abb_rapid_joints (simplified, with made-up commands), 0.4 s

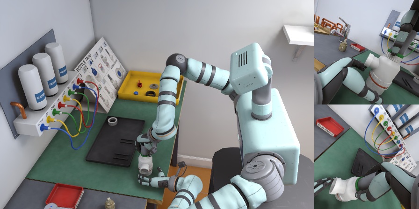R joints 122 31 -101 104 -134 103 -86, 491 -10 120, -3 -4 -100, 88 -47 -1, 34, tips 12 12 104, 17 60 105, 4 58 106. L joints 72 43 -101 124 122 102 -24, 468 21 27, 54 -78 -32, -83 -56 0, 80, tips 13 7 104, 17 -86 105, 4 -85 105. Torso joints 182. Base. Camera 343 818 991, 9 -80 -60, -99 -11 0
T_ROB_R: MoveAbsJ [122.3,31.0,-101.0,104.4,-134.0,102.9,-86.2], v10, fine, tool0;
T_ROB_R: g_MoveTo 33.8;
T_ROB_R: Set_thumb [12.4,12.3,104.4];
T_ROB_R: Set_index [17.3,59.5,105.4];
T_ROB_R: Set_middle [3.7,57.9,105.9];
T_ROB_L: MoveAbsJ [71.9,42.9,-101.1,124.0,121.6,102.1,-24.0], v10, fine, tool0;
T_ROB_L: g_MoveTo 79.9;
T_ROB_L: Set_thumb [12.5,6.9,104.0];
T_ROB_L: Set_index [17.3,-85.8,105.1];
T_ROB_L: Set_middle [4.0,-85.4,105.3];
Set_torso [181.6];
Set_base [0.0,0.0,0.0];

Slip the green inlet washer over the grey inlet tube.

T_ROB_R: MoveAbsJ [122.4,31.1,-101.0,104.4,-133.9,102.9,-86.3], v10, fine, tool0;
T_ROB_R: g_MoveTo 37.6;
T_ROB_R: Set_thumb [12.4,9.7,104.5];
T_ROB_R: Set_index [17.4,62.0,105.6];
T_ROB_R: Set_middle [3.6,60.3,106.3];
T_ROB_L: g_MoveTo 80.0;
T_ROB_L: Set_thumb [12.6,7.8,104.0];
T_ROB_L: Set_index [17.3,-86.7,105.0];
T_ROB_L: Set_middle [4.0,-85.4,105.2];
Set_base [-0.1,0.0,0.0];
